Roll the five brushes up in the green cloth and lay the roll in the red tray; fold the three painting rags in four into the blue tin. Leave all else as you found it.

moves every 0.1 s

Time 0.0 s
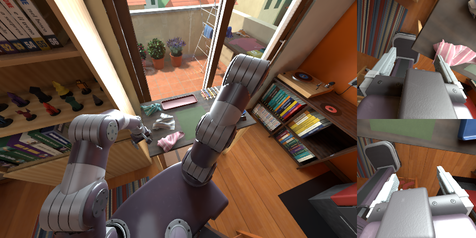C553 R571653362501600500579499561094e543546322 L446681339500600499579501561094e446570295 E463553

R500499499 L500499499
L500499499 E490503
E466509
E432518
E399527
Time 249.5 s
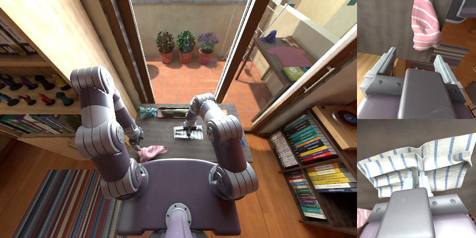C557 R522724364500600500600500504013e530603337 L439688326500600500501500400094e440561322 E500557

hold
R501501499500500500497
hold
R501501498500500500497
hold
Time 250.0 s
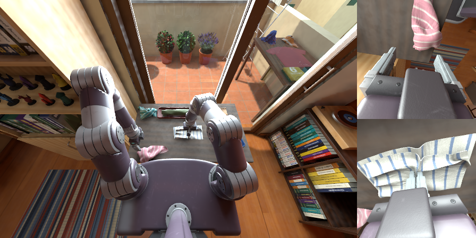C557 R522724364500600500600500504006e530603337 L439688326500600500501500400094e440561322 E500557

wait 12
R500502499500500500497
hold
hold
hold
hold
R501502498499500500504
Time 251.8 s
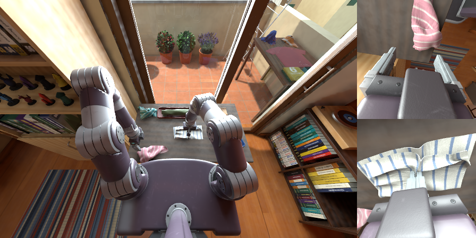C557 R522724364500600501600500504004e529603338 L439688326500600500501500400094e440561323 E500557

hold
hold
R501499499
R501495499
R501493499
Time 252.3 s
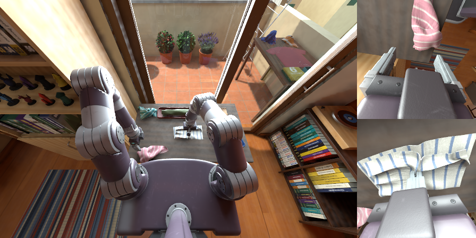C557 R522723364500600500600500504003e530602337 L439688326500600500501500400094e440561322 E500557

R501492499500500499504
R500491499
R500489499
R500488499
R501487499
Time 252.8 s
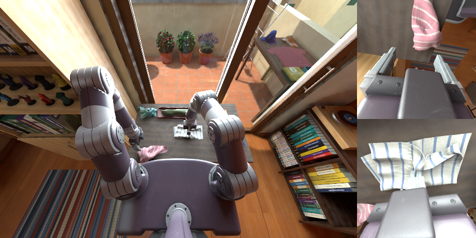C557 R522718364501600500600499504003e529597336 L439688326500600500501500400094e440561322 E500557

R501487498
R501486499
R500485499
R500486499
R500491499
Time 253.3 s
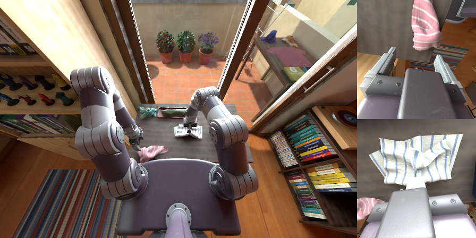C557 R522711364501600500600499504003e530591335 L439688326500600500501500400094e440561322 E500557

hold
hold
hold
hold
R501504499
R501509499
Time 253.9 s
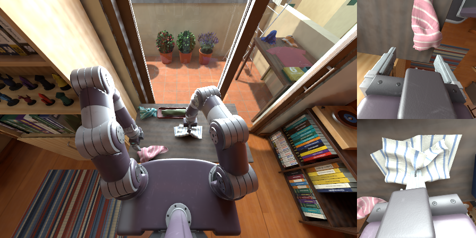C557 R522711364501600500600499504003e530591335 L439688326500600500501500400094e440561322 E500557

R501512498
R500511499
R500511498
R500510498
R501510498
